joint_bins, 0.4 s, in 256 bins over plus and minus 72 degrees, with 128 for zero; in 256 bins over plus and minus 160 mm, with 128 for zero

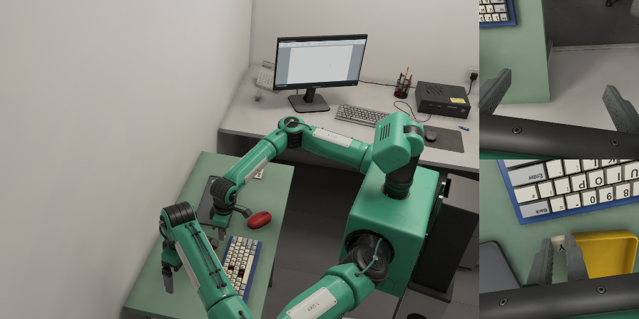R joints 91 8 -100 85 -88 80 -115, 575 66 70, 0 0 -100, -20 98 0, 15. L joints 111 70 -94 105 101 -104 36, 520 430 273, 0 0 -100, 0 100 0, 110. Torso joints 577. Base. Camera 34 1175 1317, 32 -74 -59, -90 -43 4

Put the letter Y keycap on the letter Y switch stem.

127 112 129 130 127 128 144 0 128 128 128 128 128 128 128 255 128 128 128 128
